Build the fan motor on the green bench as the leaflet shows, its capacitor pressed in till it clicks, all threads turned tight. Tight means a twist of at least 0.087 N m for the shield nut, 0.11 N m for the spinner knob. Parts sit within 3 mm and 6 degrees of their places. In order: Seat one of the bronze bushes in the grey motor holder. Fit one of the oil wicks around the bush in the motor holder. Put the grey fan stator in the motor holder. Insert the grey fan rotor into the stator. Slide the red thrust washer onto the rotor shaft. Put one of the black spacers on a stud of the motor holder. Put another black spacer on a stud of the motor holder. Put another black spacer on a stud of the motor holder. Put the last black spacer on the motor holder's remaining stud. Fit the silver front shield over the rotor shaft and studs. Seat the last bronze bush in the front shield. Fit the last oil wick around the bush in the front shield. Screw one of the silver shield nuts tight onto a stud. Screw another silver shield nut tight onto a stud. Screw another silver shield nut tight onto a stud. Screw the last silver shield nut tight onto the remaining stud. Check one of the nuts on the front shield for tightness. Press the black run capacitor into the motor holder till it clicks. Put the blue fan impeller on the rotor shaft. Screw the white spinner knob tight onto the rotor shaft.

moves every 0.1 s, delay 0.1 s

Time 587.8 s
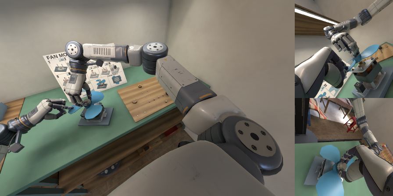C547 R425591331501600500464501407022t515527624i524563625m506566625r490540562l479540555e507543344 L405596325557557559461582458000t521457581i517454624m506456575r490460566l478461560e379597210

R499502501500560500500r500501497l500500498
R499502501500556501500e535463501 Li496497500
R499502500500549501500r500501497l500500498e521452492 Li496496501
R499502501500544501500e507442482
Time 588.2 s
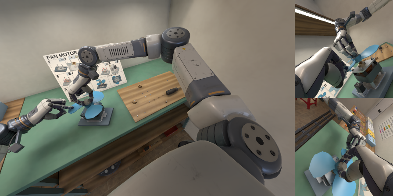C547 R425591331500600500410500457022t515527624i524563625m507566625r490541559l479540553e524533348 L405596325557557559461582458000t521456581i517454624m506456575r490460566l478461560e379597210

R499502500500541500500 Li495496501
R499502500500539500500t503519494r500501499l500501499 Li496499500
R499502500500537499500e472436453
R500502501500536499500e468444449 Li497502499
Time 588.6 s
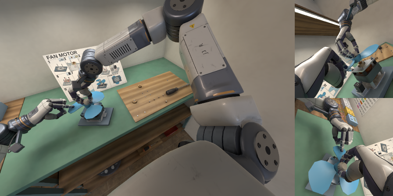C547 R424591331500600499400500509022t515528624i524563625m507566625r490541557l478541552e524511339 L405596325557557559461582458000t521456581i516449626m506456575r490460566l478461560e379597210

R500502501501538499500r500501499l500501499e471464459
R500502501501540499500e479487478 Li497503499
R499502502501543500500e482504495
R499502502501549500500e479517505
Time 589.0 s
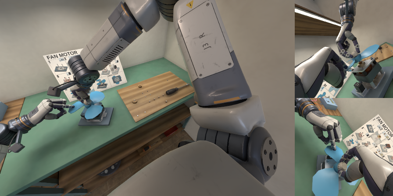C547 R425591331500600499416500555022t515528624i524563625m506566625r490542556l478542551e515496325 L405596326557557559461582458000t521456581i517449626m506456575r490460566l478461560e379597210

R499502502501557499500e472529510 Li498504498
R499502501500562499500e465541512
R500502501500564498500e459542506
R501503501500564498500 Li497500500
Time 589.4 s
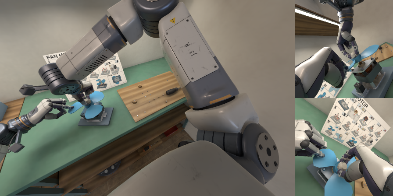C547 R424590331499600500474500597022t516528624i524563625m506566625r490542556l478542551e506505328 L405596326557557559461582458000t521456580i517453624m506456575r490460566l478461560e379597210

R501502500500564498500t501518495e456531487 Li497500500
R501502499500560499500e462542494
R501502499499554499500e471551502 Li498502499
R502503500499538498500e482543504 Li498503499
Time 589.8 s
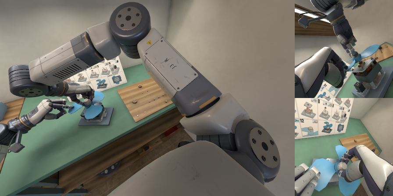C547 R424591332499600501551500586022t516527624i524563625m506566625r490542556l478542551e491518326 L405596326557557559461582458000t521456581i517451625m506456575r490460566l478461560e379597210

R502503499499519498500
R501502498
hold
Li498503499
